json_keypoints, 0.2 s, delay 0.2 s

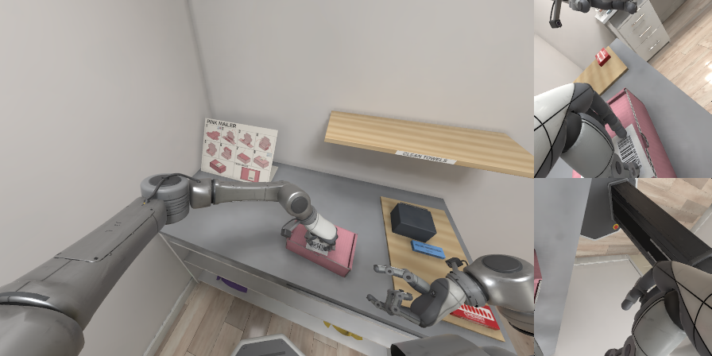R 250 -300 188, 55 82 -13, -67 35 -65, 36, tips 13 14 134, 16 87 135, 7 47 80, -11 43 71. L 411 -227 86, 9 -6 -99, 48 88 -1, 21, tips 14 -24 134, 16 -76 135, 7 -47 80, -11 -44 71. Base. Head -7 42. Camera 135 -13 682, 73 -9 -68, -12 -99 0
{"right": {"points": [183.3, -399.0, 203.5, 268.9, -310.4, 206.3, 230.8, -290.4, 169.7], "thumb": [12.7, 14.5, 133.8], "index": [16.3, 87.0, 135.3], "middle": [6.9, 47.3, 80.3], "ring": [-10.8, 43.3, 71.3]}, "left": {"points": [400.4, -220.7, 205.7, 421.3, -209.4, 86.3, 401.4, -245.5, 86.5], "thumb": [14.2, -24.1, 134.0], "index": [16.2, -76.0, 135.1], "middle": [6.9, -46.9, 80.2], "ring": [-10.9, -43.6, 71.0]}, "base": [0.0, 0.0, 0.000], "head": [-0.120, 0.739]}

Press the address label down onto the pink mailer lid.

{"right": {"points": [183.9, -399.4, 203.4, 269.4, -310.7, 206.2, 231.4, -290.8, 169.5], "thumb": [12.5, 14.4, 133.8], "index": [16.2, 86.8, 135.3], "middle": [6.9, 47.2, 80.3], "ring": [-10.8, 43.3, 71.4]}, "left": {"points": [402.1, -217.9, 225.4, 424.5, -204.0, 106.0, 401.7, -245.3, 106.2], "thumb": [13.3, -19.4, 133.8], "index": [16.2, -84.9, 135.1], "middle": [6.8, -46.5, 80.5], "ring": [-10.9, -43.6, 71.1]}, "base": [0.0, -0.1, 0.000], "head": [-0.117, 0.740]}
